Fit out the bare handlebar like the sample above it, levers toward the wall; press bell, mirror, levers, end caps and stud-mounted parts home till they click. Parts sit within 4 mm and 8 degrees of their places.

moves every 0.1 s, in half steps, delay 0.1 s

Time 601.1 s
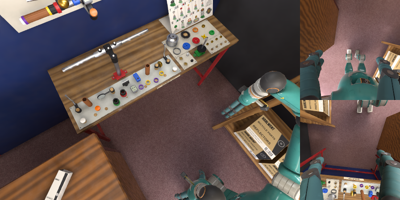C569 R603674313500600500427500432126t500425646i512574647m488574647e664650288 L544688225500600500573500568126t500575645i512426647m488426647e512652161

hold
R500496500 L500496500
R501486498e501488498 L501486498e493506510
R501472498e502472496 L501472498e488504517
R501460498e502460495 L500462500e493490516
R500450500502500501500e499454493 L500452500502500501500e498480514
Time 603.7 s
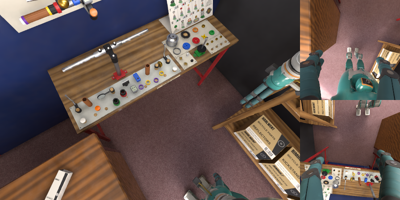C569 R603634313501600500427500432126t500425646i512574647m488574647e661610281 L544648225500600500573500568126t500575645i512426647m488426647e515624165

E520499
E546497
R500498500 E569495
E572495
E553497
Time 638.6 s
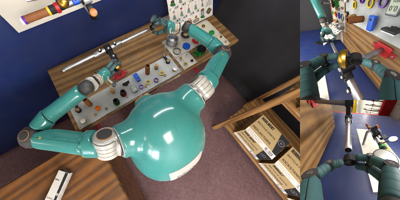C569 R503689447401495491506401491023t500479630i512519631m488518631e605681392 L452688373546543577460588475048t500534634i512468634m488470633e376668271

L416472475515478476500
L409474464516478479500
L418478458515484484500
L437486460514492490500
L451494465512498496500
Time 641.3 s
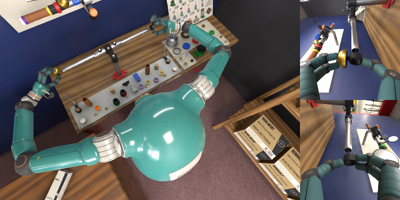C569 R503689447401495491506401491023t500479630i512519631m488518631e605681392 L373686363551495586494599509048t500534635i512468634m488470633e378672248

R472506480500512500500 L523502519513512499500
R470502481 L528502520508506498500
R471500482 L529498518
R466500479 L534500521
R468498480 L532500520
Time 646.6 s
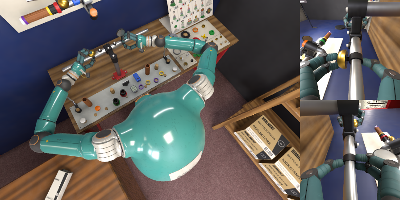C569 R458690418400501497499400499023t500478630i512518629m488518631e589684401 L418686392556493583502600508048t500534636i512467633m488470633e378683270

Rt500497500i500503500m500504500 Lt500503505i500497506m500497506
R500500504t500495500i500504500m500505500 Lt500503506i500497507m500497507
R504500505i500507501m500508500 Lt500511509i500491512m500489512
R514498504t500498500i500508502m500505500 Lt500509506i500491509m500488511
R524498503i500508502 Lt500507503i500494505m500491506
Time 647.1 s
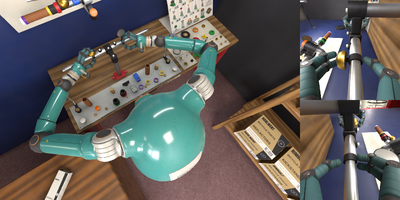C569 R459690418400501497499400499034t500473630i512523629m488524631e589684401 L418686392556493583502600507066t500542645i512458644m488460644e378683269

R529500502t500501499i500505501m500500499 Li500498501m500497501
R526500500i500499500 Lt500501499m500500498
R516500501i500497500
Rt500501500
hold
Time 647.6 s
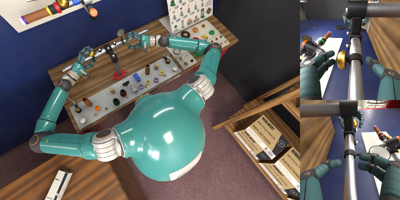C569 R464690419400501497499400499035t500473629i512526631m488525630e594683399 L418686392556493583502600507075t500547646i512455647m488455647e378683269

Ri500499500
R504500498t500495500i500504500m500505500 L500502496499500502500t500497498i500504496m500504496
R527502484501500498500t500490504i500510504m500510504 L502504471498502506500t500492492i500510488m500510488
R554506468505498496500 L503508443499504513500t500490488i500506493m500506493
R577516461512494489500t500494504 L496512431496508528500t500495493i500504493m500505493
R590528462518490483500m500503502 L488516433492512542500t500497495i500502496m500502497
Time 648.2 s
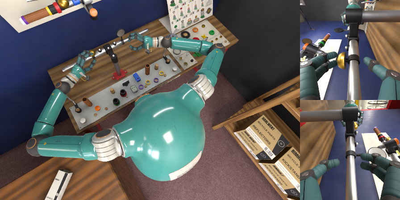C569 R470691415400503497497400498049t500466632i512533634m488532633e600682396 L418687386557497582497600506059t500539639i512463639m488463638e377680264

R594534467523488479500m500501501 L485518438491514548500t500497501i500502500m500502500
R595536470526486478500 L484520440491514548500t500489501i500509499m500509499
R589536476526486478500 L481520436491514548500t500501500i500500499m500500499
R584536482527486477500 L482518432490514550500t500497500i500504498m500504498
R578534493527486477500 L480518431490514550500t500491497i500508496m500508496
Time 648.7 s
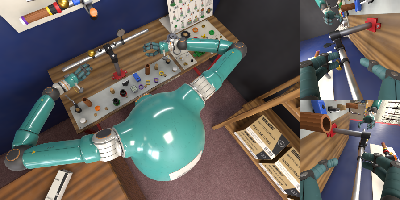C569 R495700406403523489480405476054t500464634i512535635m488535635e617664384 L414693368561529574456590502045t500531636i512469636m488469636e376659252

R574532499527486477500 L478516427491512551500t500503498i500497499m500497499
R566532504527488477500 L478516420491512551500
R559530504525486476500e463386498 L475516413490512550500
R552528507525486476500e451392502 L470520410490514550500
R547524511528488475500e460418496 L464526411492514550500
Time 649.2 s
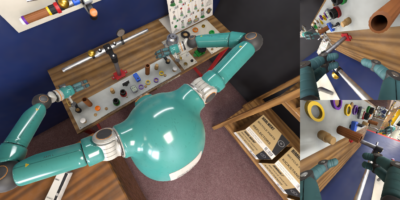C569 R515709406413547486465420451054t500464634i512535635m488535635e617639379 L408698347547561564419559502052t500535634i512466634m488466634e383641237

R543522511528488475500e469442492 L461540416493512548500
R540520508527486477500e474454493 L458554424492510547500
R533518507527486477500 L454568435492508542500
R528518508527486477500 L452574446494508539500
R523518508525486476500 L457566456496508533500
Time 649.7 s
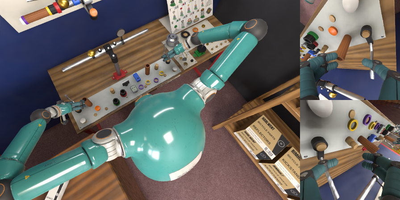C569 R527715408427568491458445428054t500464634i512535635m488535635e608623378 L396712325521580556402519509054t500536634i512465634m488465634e393629227

R523514508525486476500 L468552465496506526500
R522512507527488477500 L481528481498502515500
R521514508527488477500 L494510494
R521514508527486477500
R519514507525486476500
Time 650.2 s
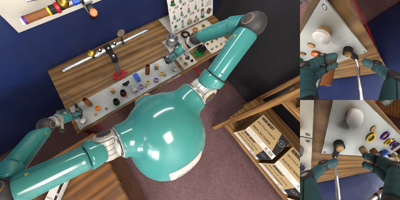C569 R533720411445583502459474413054t500464634i512535635m488535635e600613376 L388723317507584554401500513054t500536634i512465634m488465634e393628227

R517512506524488477500
R516512505523488479500
R510508504515492488500
R503502502505498496500
hold
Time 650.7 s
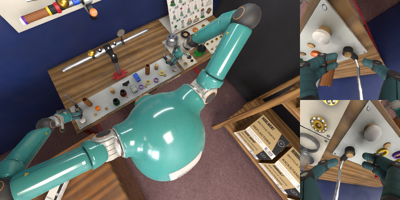C569 R538723413460591514467500406054t500464634i512535635m488535635e589607376 L388723317507584553401500513054t500536634i512465634m488465634e393628227

hold
hold
R494516501500498500500t500509496i500491496m500492496 L505514508t500491495i500509496m500509496
R491534504500496500500t500512496i500488496m500488496 L511530516500502500500t500488495i500512496m500512496
R487540506499496502500t500511496 L510538521i500511497m500511497
R487536506m500493498 L509534520500502500500t500494499
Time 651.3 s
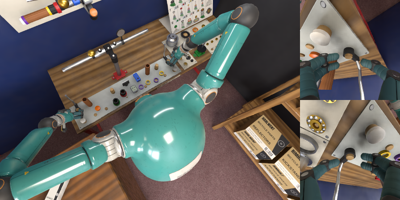C569 R537727413461591514468500405041t500471631i512529632m488529632e588609379 L390726319508584553401500514041t500530631i512471632m488471632e391631229

R488532504t500504499i500495499m500494499 L505530518t500495500i500506500m500505500
R489526502t500505500i500495500m500495500 L503524514t500495501i500505500m500505500
R492514502t500503500i500495500m500495500 L502514508t500499499i500501499m500501499
Rt500502499i500498499m500497499 L502506504t500498498i500501498m500501498
Rt500511493i500491496m500491495 Lt500497498
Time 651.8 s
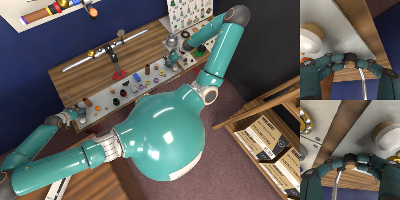C569 R534734414460591513469500405027t500477630i512521630m488521631e587615385 L391733323508584553401500514027t500523630i512479631m488479631e386638232

Rt500519488i500485492m500484491 Lt500495499i500503500m500503499
Rt500520488i500483492m500483491 Lt500495499
R500502500t500521488i500482492m500483491 L502502501t500494499i500504500
Rt500520488m500483492 Lt500494498i500505499m500503499
Rt500519489i500483493m500484492
Rm500485493 Lt500493498i500506499m500505499
Rt500518490i500484493
R500498500t500517491i500485494m500486493 L502500501t500491497i500507498m500505498
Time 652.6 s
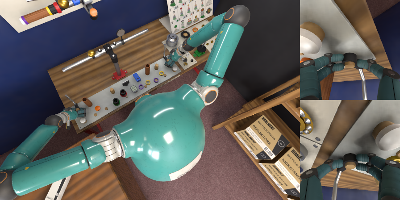C569 R534734414460591513469500405025t500478629i512521630m488520630e587615385 L391733323508584553401500514026t500523629i512479630m488480630e386639232

R500478500t500516491 L502480501
R498456503497500501500t500515492i500487494m500488494 L502460501501500498500t500490496i500508498m500506498
R489446514486506510500t500511494i500490496m500491496 L502448504504496490500t500489495i500509497m500507497
R477446528473514521500t500512494i500489496m500490496 L501452506504492479500
R472454537465516525500t500511495i500490496m500491496 L500462507505488470500t500489495i500510496m500508496
